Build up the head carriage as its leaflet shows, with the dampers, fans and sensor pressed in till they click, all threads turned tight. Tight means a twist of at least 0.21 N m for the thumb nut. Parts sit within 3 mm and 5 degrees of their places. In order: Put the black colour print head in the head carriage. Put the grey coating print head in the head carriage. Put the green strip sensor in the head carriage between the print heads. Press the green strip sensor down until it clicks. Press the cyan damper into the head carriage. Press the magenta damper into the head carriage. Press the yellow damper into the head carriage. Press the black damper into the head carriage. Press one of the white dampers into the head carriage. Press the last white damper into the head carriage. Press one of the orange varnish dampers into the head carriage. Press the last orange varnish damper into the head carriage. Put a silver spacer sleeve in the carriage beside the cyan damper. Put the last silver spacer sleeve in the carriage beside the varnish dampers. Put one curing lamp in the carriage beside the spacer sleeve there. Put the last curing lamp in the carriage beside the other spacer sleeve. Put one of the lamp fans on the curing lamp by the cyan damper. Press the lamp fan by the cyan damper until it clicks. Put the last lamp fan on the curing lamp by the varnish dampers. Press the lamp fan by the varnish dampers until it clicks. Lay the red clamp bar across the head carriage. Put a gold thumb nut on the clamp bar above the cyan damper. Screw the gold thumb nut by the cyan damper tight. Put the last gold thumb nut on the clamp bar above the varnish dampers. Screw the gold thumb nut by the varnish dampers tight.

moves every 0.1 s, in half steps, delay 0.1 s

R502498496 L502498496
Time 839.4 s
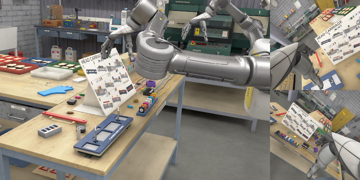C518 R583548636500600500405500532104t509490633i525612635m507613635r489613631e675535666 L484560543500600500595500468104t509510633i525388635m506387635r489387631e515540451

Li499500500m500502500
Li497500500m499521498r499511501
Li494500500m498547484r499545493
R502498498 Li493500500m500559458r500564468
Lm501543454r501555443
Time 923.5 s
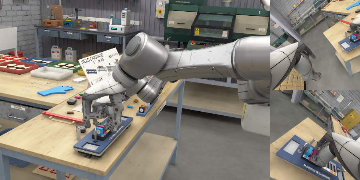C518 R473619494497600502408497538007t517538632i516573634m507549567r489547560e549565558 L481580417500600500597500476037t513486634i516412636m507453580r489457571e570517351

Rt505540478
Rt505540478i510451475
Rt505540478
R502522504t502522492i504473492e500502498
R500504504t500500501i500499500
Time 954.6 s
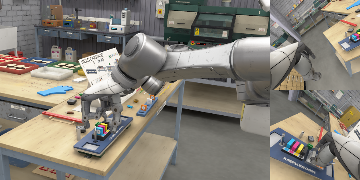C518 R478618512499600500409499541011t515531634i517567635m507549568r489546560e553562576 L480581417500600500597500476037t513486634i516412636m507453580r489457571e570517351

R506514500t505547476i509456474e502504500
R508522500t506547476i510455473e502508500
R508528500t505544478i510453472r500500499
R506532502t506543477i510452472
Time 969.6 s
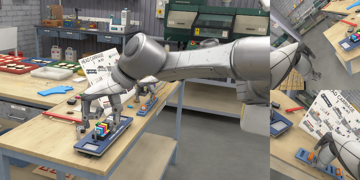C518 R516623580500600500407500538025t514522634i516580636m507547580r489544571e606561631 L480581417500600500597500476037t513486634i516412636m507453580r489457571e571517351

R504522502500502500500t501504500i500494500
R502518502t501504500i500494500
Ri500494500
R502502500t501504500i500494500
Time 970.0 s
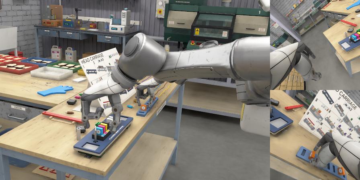C518 R516628580500600500408500539016t515527634i516573636m507547580r489544571e605564630 L480581418500600500597500476037t513486634i516412636m507453580r489457571e571517351

Rt501504500i500494500
Ri500494500
Rt500503499i500495498
Rt501512497i502487496m500500497r500500498
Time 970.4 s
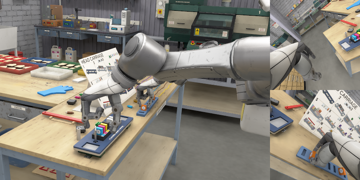C518 R516628580500600500408500539012t515530634i516569636m507547580r489544571e605564630 L480581417500600500597500476037t513486634i516412636m507453580r489457571e571517351

Rt502520493i504480492r500500497
Rt502523493i504479492m500500496r500500497
Rt502523493i503478492m500500497r500500497
Rt502522493m500500497r500500497
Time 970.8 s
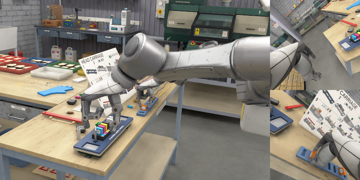C518 R516628580500600500408500539010t515531634i518567635m507547577r489544568e605564630 L480581417500600500597500476037t513486634i516412636m507453580r489457571e571517351

R504496502t502523493m500500497r500500497e498490500
R504486502t502523493m500500497r500501497
R502470498t502523493m500500497r500501497
R495454488t502523493m500500497r500501497
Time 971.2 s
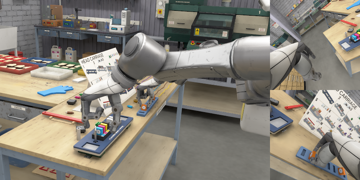C518 R516626580500600500408500539010t515531634i516567635m507547573r489545564e605561630 L480581417500600500597500476037t513486634i516412636m507453580r489457571e571517351

R486444471t502523493i504478492m500500497r500501497
R469438444500502500500t502523493m500500497
R456438420t502522493m500500497r500501498e414468455
R445440403t502522493m500501498r500501499
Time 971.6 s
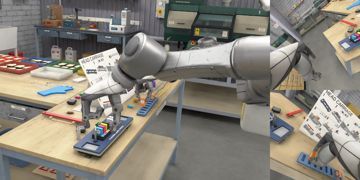C518 R511614572500600500408500540010t515531634i517567635m507548570r489546561e594555625 L480581418500600500597500476037t513486634i516412636m507453580r489457571e571517351

R443446397500502500500t502522493
R444450393t502522493m500501499
R444458393t502522493e408478415
R440470393t502522493e413482407
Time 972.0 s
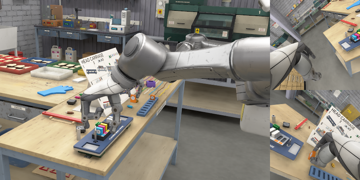C518 R499604550501600500409501541011t515531634i517567635m507549568r489547560e574550609 L480581417500600500597500476037t513486634i516412636m507453580r489457571e571517351

R440484393500502502500t502522493e419492402
R443510397t502522493e429512402
R451534407t502522493e439526407
R467550438t502522493e461532434
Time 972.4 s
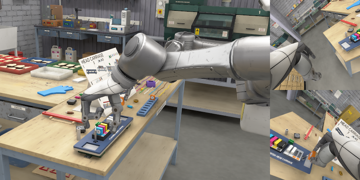C518 R486603528501600500409501542011t515531634i517567635m507549568r489547560e559551589 L480581417500600500597500476037t513486634i516412636m507453580r489457571e570517351

R484554469t502522493
R496544492t502522493
R502530500t502522493
R504514500t502522493
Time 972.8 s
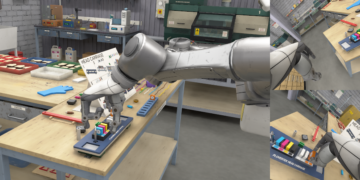C518 R482613521500600500409500542011t515531634i517567635m507549568r489547560e556557585 L480581418500600500597500476037t513486634i516412636m507453580r489457571e571517351

Rt502522493
Rt502522493
Rt502522493
Rt502522493
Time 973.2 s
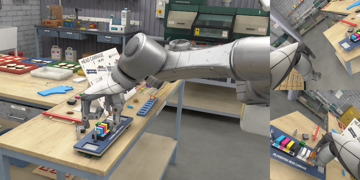C518 R482614521500600500409500541011t515531634i517567635m507549568r489547560e557557585 L480581417500600500597500476037t513486634i516412636m507453580r489457571e571517351

Rt502522493
R502498502t502522493
Rt502522493
Rt502522493
R504496502t502522493
Rt502522493
Rt502522493
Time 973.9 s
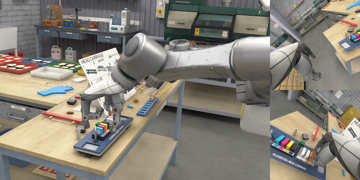C518 R482614521500600500409500541011t515531634i517567635m507549568r489547560e557557585 L480581417500600500597500476037t513486634i516412636m507453580r489457571e571517351

R502500500t502522493
R502502500502500500500t502522493
R502504500t502522493
R502506500t502522493
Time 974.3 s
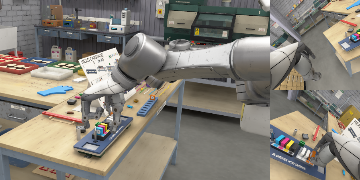C518 R482615521500600501409500541011t515531634i517567635m507549568r489547560e556558585 L480581417500600500597500476037t513486634i516412636m507453580r489457571e571517351

R502508502t502522493
R502508502t502522493
R502508502t502522493
R504508500t502522493
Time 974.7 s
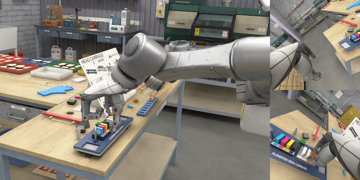C518 R482617521500600501409500541011t515531634i517567635m507549568r489547560e557559585 L480581417500600500597500476037t513486634i516412636m507453580r489457571e571517351

R504506500t502522493
Rt502522493
R502500502t502522493
Rt502522493
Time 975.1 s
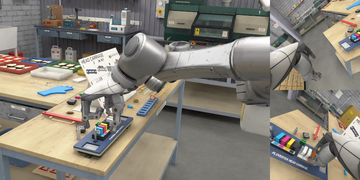C518 R482618521500600501409500541011t515531634i517567635m507549568r489547560e557560584 L480581417500600500597500476037t513486634i516412636m507453580r489457571e571517351

Rt502522493
R504504500t504534486i506467484m500500501r500500501
R504510500t507545477i509457474
R506516500t506546476i509456473
R508522502t507546476i510455473
